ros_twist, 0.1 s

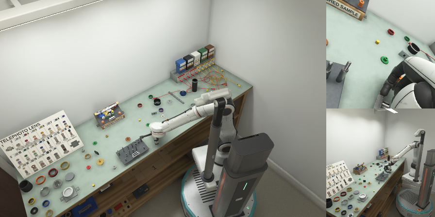R 277 438 819, 0 0 -100, 100 -3 0, 18, tips 24 39 154, 25 93 156, 9 63 91, -15 60 82, -31 59 74. Base. Camera -673 519 2110, 69 -12 -72, -23 -97 -7

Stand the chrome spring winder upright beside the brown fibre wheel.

twist: {linear: {x: 0.003, y: -0.024, z: -0.007}, angular: {x: 0.04, y: -0.07, z: 0.51}}
gripper: {position: 0.003}
thumb: {thumb_x: 0.000, thumb_y: 0.000, thumb_z: 0.000}
index: {index_x: 0.000, index_y: 0.000, index_z: 0.000}
middle: {middle_x: 0.000, middle_y: 0.000, middle_z: 0.000}
ring: {ring_x: 0.000, ring_y: 0.000, ring_z: 0.000}
little: {little_x: 0.000, little_y: 0.000, little_z: 0.000}
cmd_vel: {linear: {x: 0.000, y: 0.000}, angular: {z: 0.00}}
